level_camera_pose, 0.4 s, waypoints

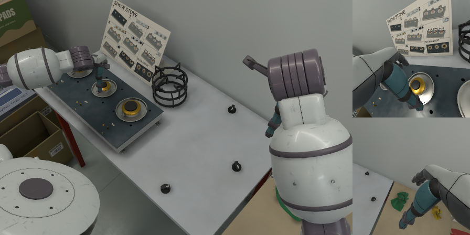R 286 601 486, 0 100 0, 77 0 63, 119, tips 21 -14 152, 30 130 154, 6 130 155. L -330 1032 1059, 1 100 3, -6 3 -100, 84, tips 21 13 152, 21 -129 153, 8 -54 93. Base. Camera 1183, 1 78 62, 100 -1 0
R572650372500600500577500563119t500500500i500500500m500500500 L418758515501600503494503400084t500500500i500500500m500500500 B500500500

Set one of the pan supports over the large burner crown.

L430748514501600506485506401055t500479502i500521502
